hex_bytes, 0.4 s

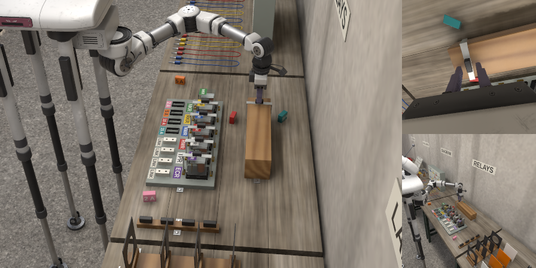R 219 1186 1690, 0 100 0, -9 0 -100, 32. Base. Camera 1312, -1 63 78, 100 1 0

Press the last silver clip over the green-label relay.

8037FE87F800800800B63800800800
